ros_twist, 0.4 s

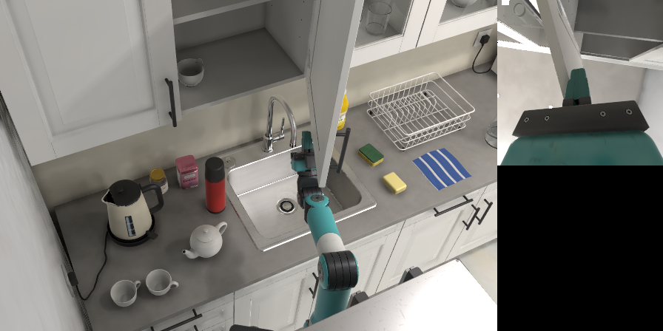R 661 -239 586, 64 -20 74, 30 95 0, 0. Camera -291 448 1784, 58 -30 -76, -43 -90 3

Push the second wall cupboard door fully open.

twist: {linear: {x: -0.066, y: -0.145, z: -0.001}, angular: {x: -0.01, y: 0.00, z: -0.35}}
gripper: {position: 0.000}
